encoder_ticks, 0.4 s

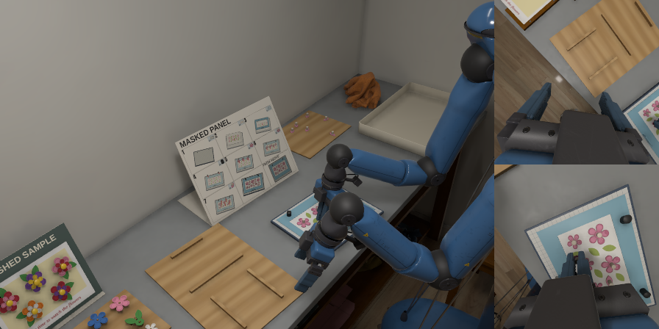R joints -17 8 108 4 -105 -19, 489 -73 55, 17 12 -98, 60 -80 0, 9. L joints 7 15 121 2 -111 -3, 546 263 182, 42 2 -91, 5 -100 0, 94. Torso joints 658. Base. Camera 536 1093 1107, 13 -80 -59, -99 -12 -4
1852,2140,3276,2094,859,1837,9,2124,2217,3430,2072,780,2016,94,658,0,0,2048

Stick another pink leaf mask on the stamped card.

1852,2128,3243,2093,904,1834,0,2124,2217,3430,2072,780,2016,94,658,0,0,2048
